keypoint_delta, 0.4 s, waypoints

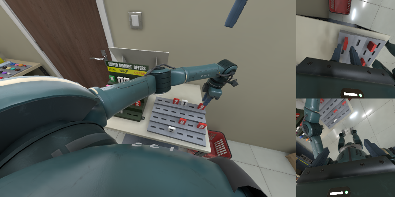R 158 19 126, 0 100 0, 80 0 -60, 110. L 330 429 377, 1 100 -1, -27 -1 -96, 27. Base. Head 37 47. Camera 558, 0 73 68, 100 0 0

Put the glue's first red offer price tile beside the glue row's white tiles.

R500500500 L499533499502501502502500502 B500500500 E499499
